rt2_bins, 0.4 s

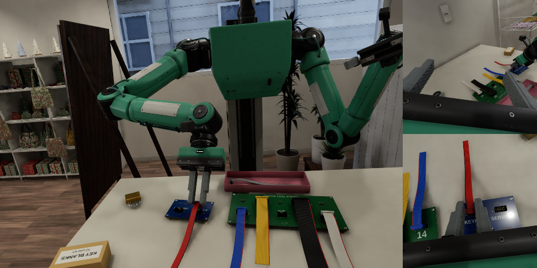R 703 -236 47, 67 -17 -72, -25 -97 0, 16. L 570 216 322, 70 -71 -7, -68 -63 -37, 110. Camera 1208 -198 363, -95 -3 -30, 0 100 -9

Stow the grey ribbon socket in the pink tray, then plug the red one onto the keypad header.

0 128 127 125 128 128 128 255 128 128 128 128 128 128 0
